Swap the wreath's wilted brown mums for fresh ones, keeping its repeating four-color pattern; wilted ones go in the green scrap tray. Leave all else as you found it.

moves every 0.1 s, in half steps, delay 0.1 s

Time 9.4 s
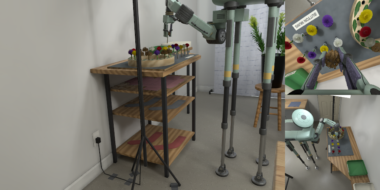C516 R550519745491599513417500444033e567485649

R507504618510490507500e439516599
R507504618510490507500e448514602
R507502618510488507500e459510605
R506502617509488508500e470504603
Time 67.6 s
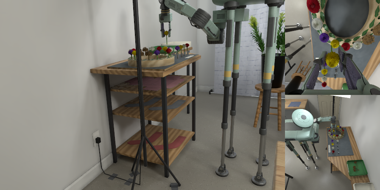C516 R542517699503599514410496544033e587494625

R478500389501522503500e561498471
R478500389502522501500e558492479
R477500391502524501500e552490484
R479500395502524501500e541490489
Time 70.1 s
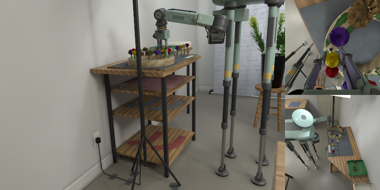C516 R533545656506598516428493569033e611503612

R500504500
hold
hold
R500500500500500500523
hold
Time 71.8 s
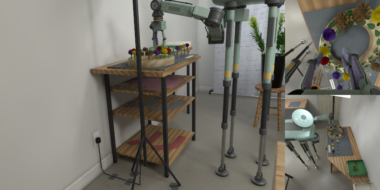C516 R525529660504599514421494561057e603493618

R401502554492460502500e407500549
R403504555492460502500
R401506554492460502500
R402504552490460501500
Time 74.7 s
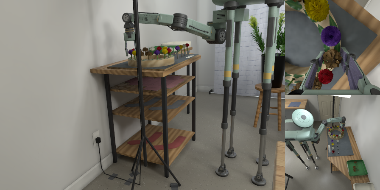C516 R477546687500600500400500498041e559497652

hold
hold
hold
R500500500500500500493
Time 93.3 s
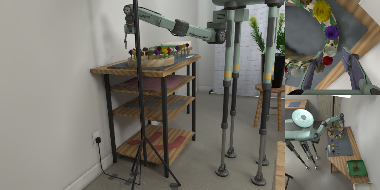C516 R477531686494598519400495494056e560506647

R519494457492464497500e527486470
R521500454492462497500e528486468
R522500457493462496500
R523502455496462495500
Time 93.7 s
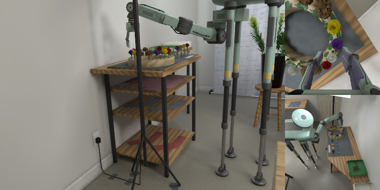C516 R482530677492599512405496470056e564503641

R523502455494462494500
R522502457494464494500
R522500457494464494500
R523500455494462494500e524488482
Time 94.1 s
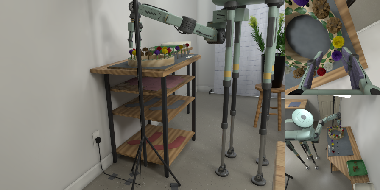C516 R486530668493600507416498446056e569502637

R523500455494462494500e523486484
R522502457496464495500e523484484
R522502457497464493500e525476488
R521502458497464493500e523472491
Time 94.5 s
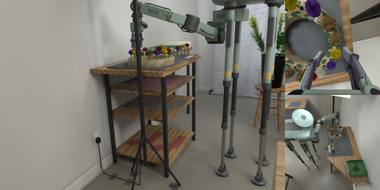C516 R491530659496600502433499425056e574500633

R520500463497468493500e520482492
R514500471498476496500
hold
hold
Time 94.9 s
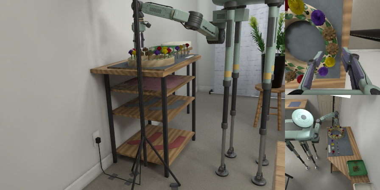C516 R494531652499600500450500413056e578496631

hold
R502518501
R502538501
R502558501
R502562501e506528484
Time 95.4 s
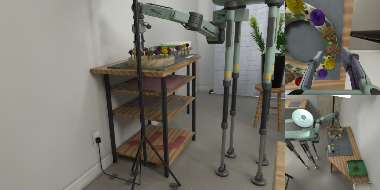C516 R494534652500600500450500413056e578498630

R502556501e506522487
R500542500
R500522500
hold
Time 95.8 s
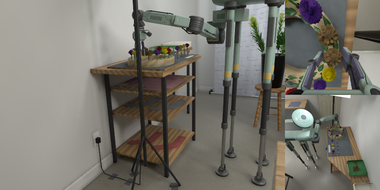C516 R494545652500600500450500414056e579503627

hold
R500500500
R500500500500500500474
hold
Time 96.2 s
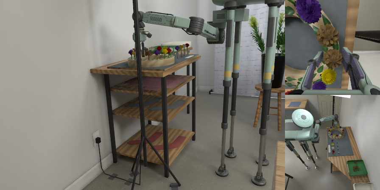C516 R494546652500600500450500413056e579504627

hold
hold
hold
hold
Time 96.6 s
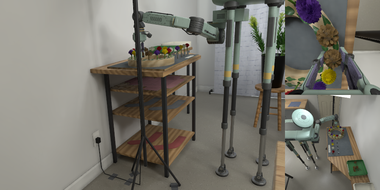C516 R494546652500600500450500414038e580504627

hold
hold
R500498500
R500482500
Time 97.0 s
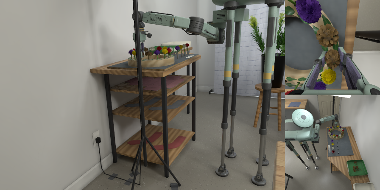C516 R494546652500600500450500414032e580504627

R501460498500500500497
R501432498
R503416499e493454522
R502406501e492448526
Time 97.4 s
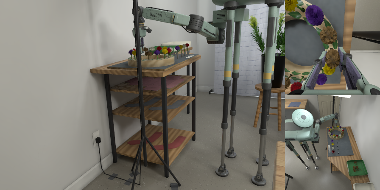C516 R495537652499600500450500413032e579501628

R502408501e488454528
R501428498e489466524
R501452498e496476517
R500476500
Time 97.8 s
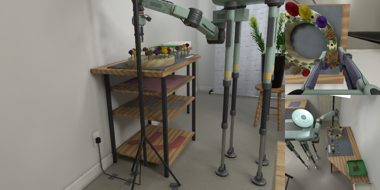C516 R495520652500600500450500413032e578492633

hold
hold
hold
R500500500
R502500504
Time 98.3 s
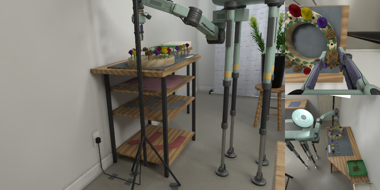C516 R495518652500600500450500413032e577490634

R507500522
R515500546503500502500
R524502576504500505500e514498490
R531502600504500508500e514496490
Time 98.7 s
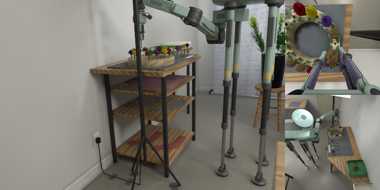C516 R497518658498600501450500413032e578490634

R535502610503500507500e507494497
R535502613506500506500e502496501
R534502614506500506500e498494506
R535502613506502506500e493492510
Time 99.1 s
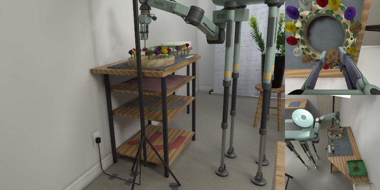C516 R504519680493600503450500413032e580489633

R537502614506502506500e491490513
R537502614506500506500e473508518
R536502615507500507500e463518523
R534502614507502507500
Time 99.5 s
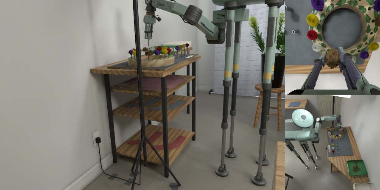C516 R512519703488599506450499414032e577488636

R534502614504502508500
R536502615504500508500e471482543
R536502615506500506500e460496548
R535502610506502506500e452510554
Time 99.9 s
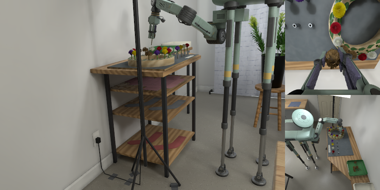C516 R519520727483598509449499414032e570488643

R535502613506502506500e454502561
R535504613504500508500e454504568
R537502614506500509500e453508574
R535502613507502507500
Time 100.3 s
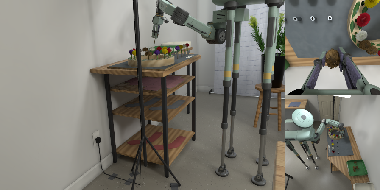C516 R527520750478597512449499414032e561488656

R535502613506502506500
R535502613504500508500e466502593
R536502615506500509500e469506600
R536504615506500509500e479498599
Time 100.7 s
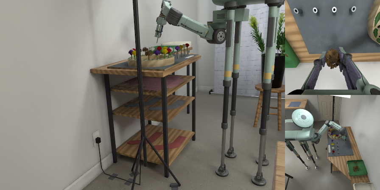C516 R534520773473595516448500414032e553488674

R535502613506502509500e483502601
R536500611504502508500e485512605
R534502612506500506500
R536504615507500507500
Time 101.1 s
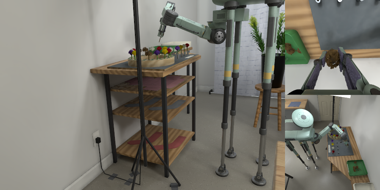C516 R541521796468593519448500415032e549489695

R537502614506502509500
R535500610506502509500
R535500613506502509500e522512607
R535502613506500509500
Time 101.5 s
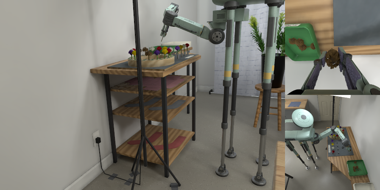C516 R549521819463590522447500415032e552489717

R535506613504500508500
R531512608504500508500
R531526605507502507500
R528542598507502507500e541518576
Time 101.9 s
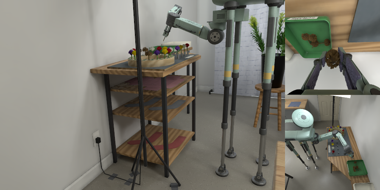C516 R556523841459588525447499415032e559491739

R523562580506502506500
R518576563
R511590541
R505594528
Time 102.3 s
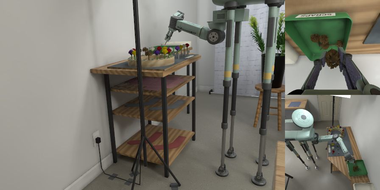C516 R562536857457586527447500415032e567497753

R501578513e492534504
R502558504
R498530499
hold
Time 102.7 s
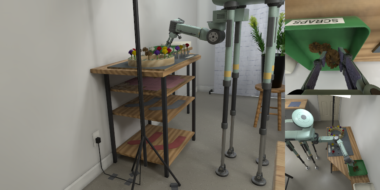C516 R562551860457586528447500415032e566505755

hold
hold
R500500500500500500524
hold
hold
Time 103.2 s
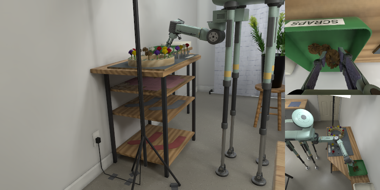C516 R562551859457586528447500416032e566506755

hold
hold
hold
R501496498
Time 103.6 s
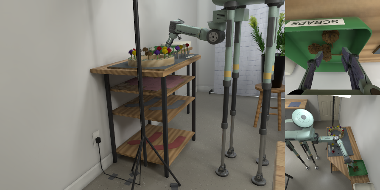C516 R562551860457586528447500415056e566506755

R505478496
R512454493
R519424486498500496500e511460495
R526408472494500491500e512450493
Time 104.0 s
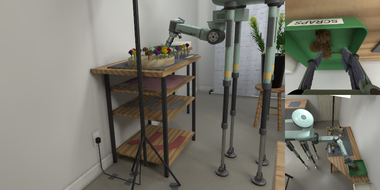C516 R563547859457586528447500415056e566504755

R532412449493498488500e500452478
R537432426492498487500e484466463
R536462406492500487500e469476446
R537486395492500487500e461484436
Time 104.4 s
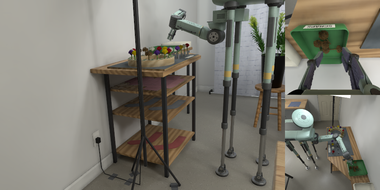C516 R569530849463590524447501415056e566495750

R536502389490498486500
R537506387490498486500
R536510389490500486500
R534510388490500486500e466508432
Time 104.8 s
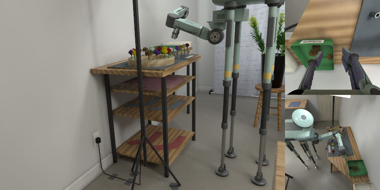C516 R577529828470593519447501415056e557493736

R535510386488498485500e471506432
R536510389490498486500e474510434
R537510387490498486500e476508431
R536508389490500486500e486486421
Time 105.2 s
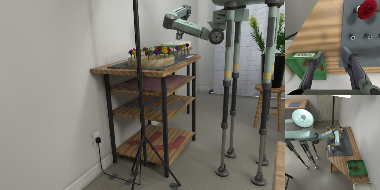C516 R584530805479597514447501415056e551495722

R536508389488500485500e489484416
R534508395490498486500e490500426
R528508415492498487500e491512446
R519504443494500491500
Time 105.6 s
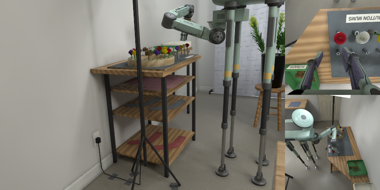C516 R591532783487599508448500415056e548494706

R510504471
hold
hold
hold
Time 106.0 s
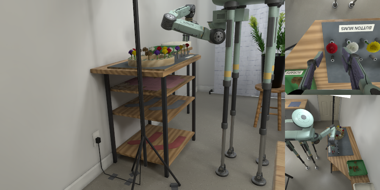C516 R593532775491599506448500415056e547495701

R502518501
R502538501
R502556501
R500562500
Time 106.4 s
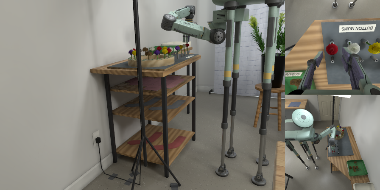C516 R593536775491599506448500415056e546497702

R500556500
R502542501
R502524501
hold
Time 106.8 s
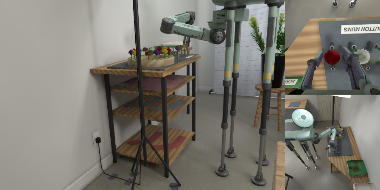C516 R593547775491599506448500415056e545502701

hold
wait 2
R500500500500500500476
hold
hold
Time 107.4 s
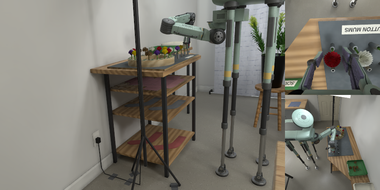C516 R594548775491599506448500415056e545503702

hold
hold
hold
hold
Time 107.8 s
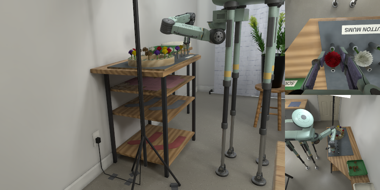C516 R594548775491599506448500415038e545503702

hold
R500496500
R500480500
R500458500
